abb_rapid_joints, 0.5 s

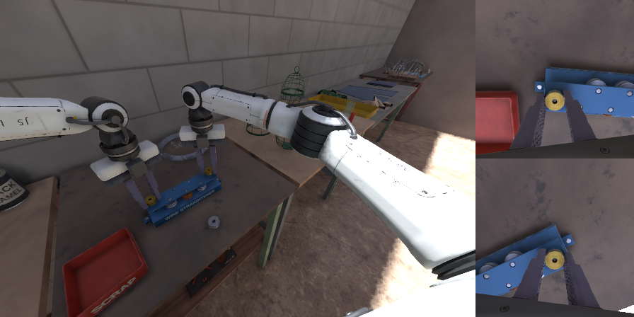R joints 92 8 -85 52 88 -95 -123, 587 -70 927, -1 0 -100, -23 -97 0, 29. L joints 114 21 -120 83 -64 74 86, 515 118 928, 0 0 -100, 56 -83 0, 30. Torso joints 326. Base. Camera 153 -29 1308, 75 -26 -61, -33 -94 0
T_ROB_R: MoveAbsJ [91.6,7.8,-85.1,52.0,88.3,-95.4,-122.8], vmax, fine, tool0;
T_ROB_R: g_MoveTo 29.5;
T_ROB_L: MoveAbsJ [114.4,21.0,-120.3,83.1,-63.6,73.7,86.1], vmax, fine, tool0;
T_ROB_L: g_MoveTo 29.6;
Set_torso [326.1];
Set_base [0.0,0.0,0.0];

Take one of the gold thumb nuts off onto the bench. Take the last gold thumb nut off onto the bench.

T_ROB_R: MoveAbsJ [92.3,7.6,-85.6,51.7,88.9,-95.4,-166.0], vmax, fine, tool0;
T_ROB_R: g_MoveTo 19.6;
T_ROB_L: MoveAbsJ [118.1,19.3,-125.3,83.3,-59.1,70.5,127.3], vmax, fine, tool0;
T_ROB_L: g_MoveTo 19.7;
Set_base [0.1,0.0,0.0];
